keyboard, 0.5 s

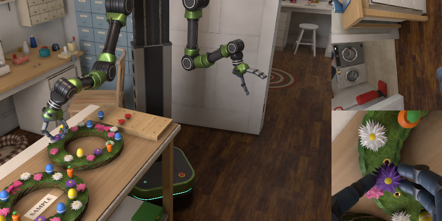R -504 827 1311, 0 100 0, 89 0 45, 28, tips 0 -22 145, 12 22 146, -12 23 147. L 486 747 1700, 60 56 -57, -41 83 39, 126, tips 0 75 145, 12 -74 147, -12 -74 147. Base. Camera 1795, 0 47 88, 100 0 0

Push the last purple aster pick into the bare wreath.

R> f26 x15
